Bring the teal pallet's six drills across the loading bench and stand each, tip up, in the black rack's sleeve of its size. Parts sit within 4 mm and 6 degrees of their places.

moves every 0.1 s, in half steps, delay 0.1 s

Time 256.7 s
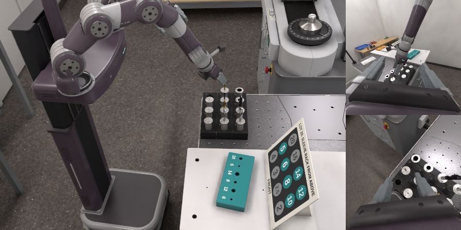C544 R529748557538585537569501427062e468644524 L491704589547513413415533459094e456629634

R413462465 Le505498504
R414468467
R427474473
R441484478
R458490483
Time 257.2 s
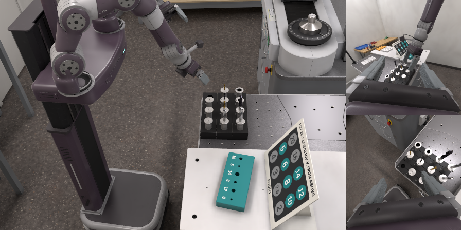C544 R508738549538585537568501427094e454630519 L491704589547513413415533460094e457629634

R472494488
hold
hold
hold
hold
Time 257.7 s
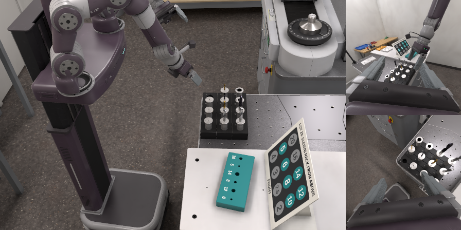C544 R502737547537585537569502427094e450627517 L491704589547513413415533459094e457629634

hold
hold
R496498498
hold
R498498497
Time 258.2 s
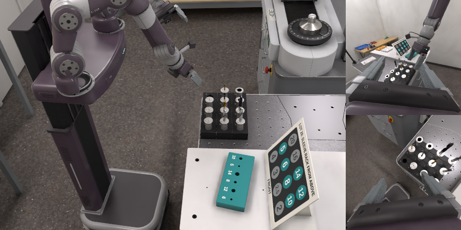C544 R502737547537585537569502427094e450627517 L491704589547513413415533459094e457629634

R498498497
hold
hold
hold
hold
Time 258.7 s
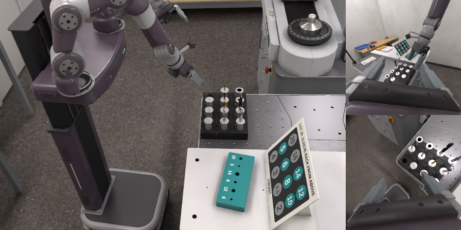C544 R502737547537585537569502427094e450627517 L491704589547513413415533459094e457629634

done
